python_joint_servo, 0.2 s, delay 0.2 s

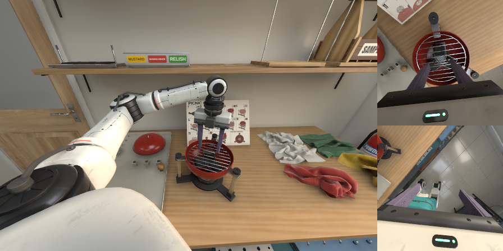R joints 153 36 -112 100 -39 100 -120, 336 -161 1258, 0 0 -100, 0 -100 0, 128. L joints 90 59 -77 97 91 -104 67, 467 337 1036, 1 1 -100, 48 -88 -1, 68. Torso joints 393. Base. Head 50 30. Camera 128 69 1387, 56 66 -50, 77 -64 0
right.servo_j([2.665, 0.623, -1.947, 1.752, -0.678, 1.751, -2.103])
right.gripper.move(0.128)
left.servo_j([1.579, 1.038, -1.338, 1.700, 1.593, -1.811, 1.169])
left.gripper.move(0.068)
torso.move(0.393)
base.move(0.000, 0.000, 0.000)
head.move(0.873, 0.522)

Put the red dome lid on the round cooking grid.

left.servo_j([1.592, 1.213, -1.292, 1.752, 1.554, -1.829, 1.075])
left.gripper.move(0.030)
